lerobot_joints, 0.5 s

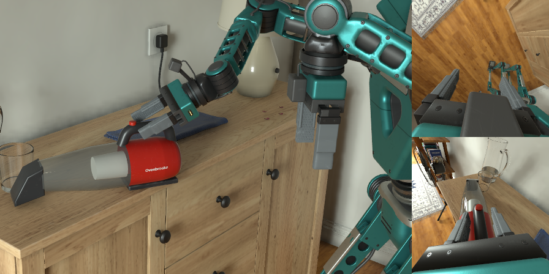R joints 104 27 -115 97 -146 55 74, 634 -85 144, 86 8 -51, 26 -92 29, 48. L joints 135 70 -106 92 -73 115 -156, 389 413 296, 0 0 -100, 0 -100 0, 94. Torso joints 121. Camera 687 1356 696, -13 -92 -37, -99 12 4
{"right_j1.pos": 103.7, "right_j2.pos": 26.9, "right_j3.pos": -115.2, "right_j4.pos": 97.1, "right_j5.pos": -145.8, "right_j6.pos": 54.8, "right_j7.pos": 74.2, "right_grip.pos": 51, "left_j1.pos": 135.1, "left_j2.pos": 69.5, "left_j3.pos": -106.3, "left_j4.pos": 92.2, "left_j5.pos": -73.0, "left_j6.pos": 115.5, "left_j7.pos": -155.7, "left_grip.pos": 100, "t1.pos": 121.1}

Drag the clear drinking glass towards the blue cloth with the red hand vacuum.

{"right_j1.pos": 105.7, "right_j2.pos": 24.6, "right_j3.pos": -112.1, "right_j4.pos": 83.3, "right_j5.pos": -110.0, "right_j6.pos": 48.3, "right_j7.pos": 52.9, "right_grip.pos": 51, "left_j1.pos": 135.1, "left_j2.pos": 69.5, "left_j3.pos": -106.3, "left_j4.pos": 92.1, "left_j5.pos": -73.0, "left_j6.pos": 115.5, "left_j7.pos": -155.8, "left_grip.pos": 100, "t1.pos": 120.9}
